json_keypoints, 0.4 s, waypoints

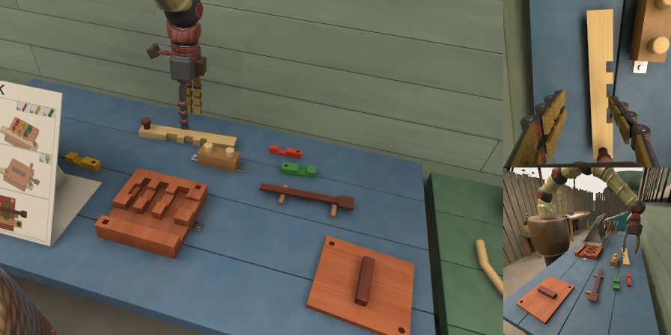R 743 253 865, 1 0 -100, -87 -49 0, 63. Camera 160 -389 1450, 61 44 -66, 63 -77 7
{"arm": {"points": [742.3, 253.2, 984.9, 778.8, 273.5, 865.1, 707.1, 232.7, 864.7]}}

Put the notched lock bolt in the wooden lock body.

{"arm": {"points": [715.4, 250.1, 953.9, 751.6, 270.5, 834.0, 680.2, 229.2, 833.8]}}
